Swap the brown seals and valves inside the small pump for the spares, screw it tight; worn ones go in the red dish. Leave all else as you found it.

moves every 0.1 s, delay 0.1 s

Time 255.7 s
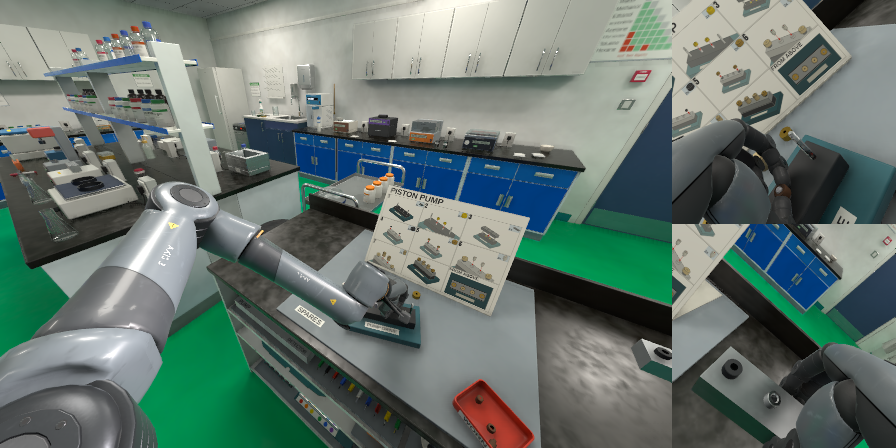C531 R638588286504600496558501581035t515521624i526572625m506573625r485573621e610522182 L540629348505600505431507428000t516466606i525444607m506456573r487460564e437543328

Rt508552473r499493499 Lm500500497r500500497
Rr499493499 Lm500500497r500500497
Rr499493499 Lt505484492m500500497r500500497
Rr499492499
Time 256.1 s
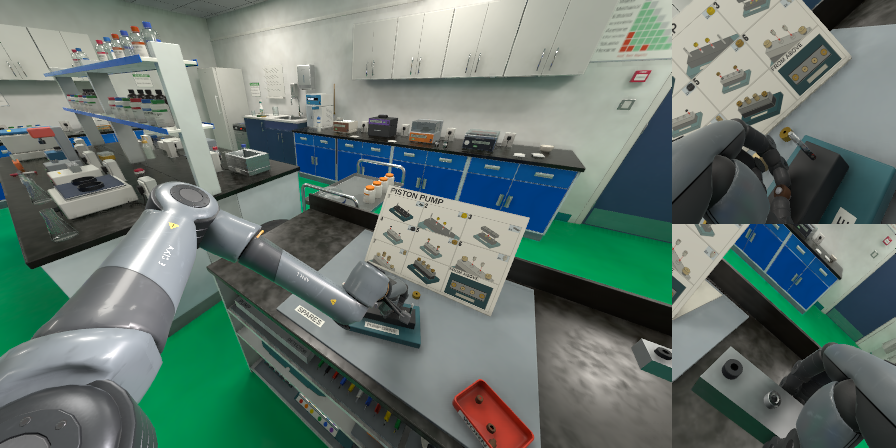C531 R638587286504600496558501581035t515521623i526572625m506573625r485573621e609522182 L540629348505600505431507428000t515465606i525444608m506456569r487460561e437543329

Rr499492498 Li499515490m500500497r500499497
Rr499492498 Lt505483491m500500497
Rt509552473r499492498 Lt506481490i499518488m500500497
Rr499493499 Lt506479488i498520486m500499498r500499499
Rr498493499 Li498520485
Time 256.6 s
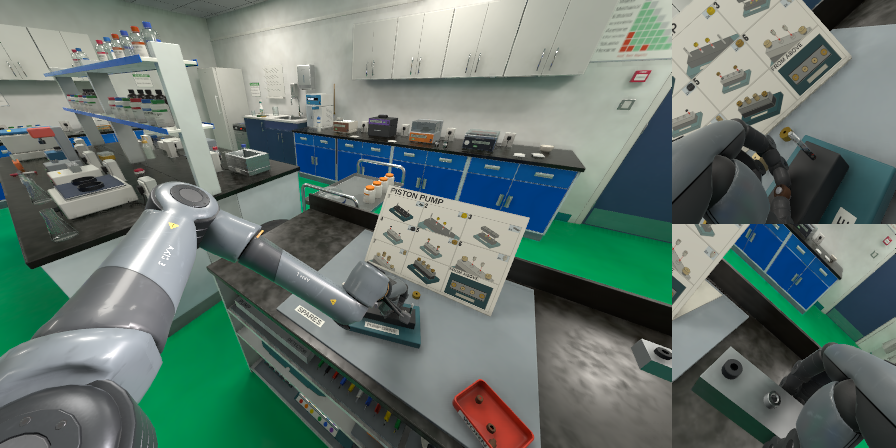C531 R638587286504600496558501581035t515521624i526572625m506573625r485573621e609522182 L540629348505600505431507428000t515465606i525444608m506456565r487459558e437543329

Rr498493499 Lt507478487m500499499r500499499
Rr499493499
Rr498493499
Rr498493499 L499498499
Rr499493499 L500497499
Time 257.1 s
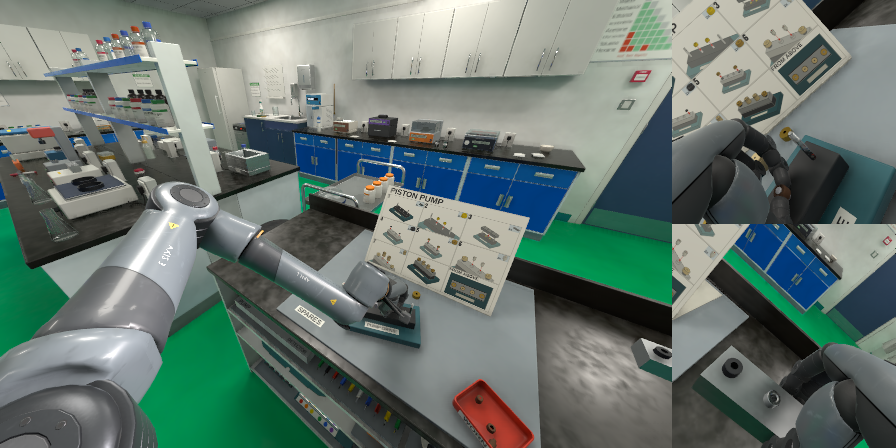C531 R638587286504600496558501581035t516521624i526572625m506573625r485573621e609522182 L540629348505600505431507428000t515465606i525445608m506455563r486458556e437543329

Rr499493499 L500496499
Rr499493499 L500494499
Rr499493499 L500494499
Rr499493499 L500493499
